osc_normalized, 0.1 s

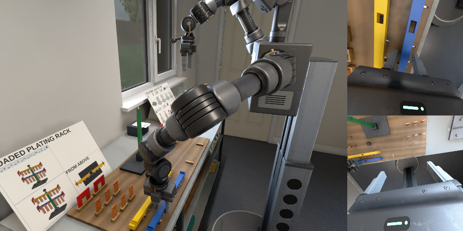R 454 -51 510, 0 0 -100, 0 -100 0, 110. L 413 453 47, -2 -14 -99, -100 8 0, 40. Base. Camera 195 1021 654, 28 -89 -36, -95 -30 1

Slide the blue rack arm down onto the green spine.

[0.000, 0.000, 0.000, 0.000, 0.000, 0.000, -1.00, 0.001, -0.001, -0.029, 0.000, 0.000, 0.000, 0.28, 0.000, 0.000, 0.000]
